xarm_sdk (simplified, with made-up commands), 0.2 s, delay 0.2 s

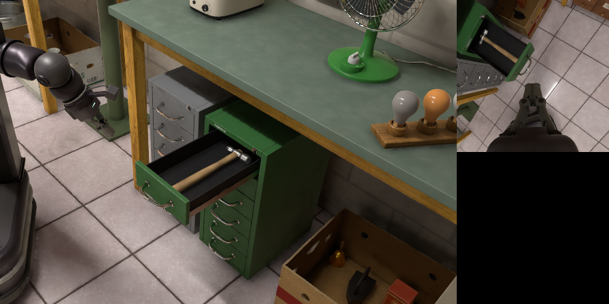R 393 571 323, 4 52 -85, 92 -35 -17, 0. Camera 1337 594 1005, -75 22 -62, 22 97 7
arm.set_servo_cartesian([392.8, 571.0, 323.5, -168.8, -29.6, 63.8])
arm.set_gripper_position(0)

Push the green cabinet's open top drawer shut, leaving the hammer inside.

arm.set_servo_cartesian([384.6, 576.0, 323.2, -170.2, -30.1, 70.7])
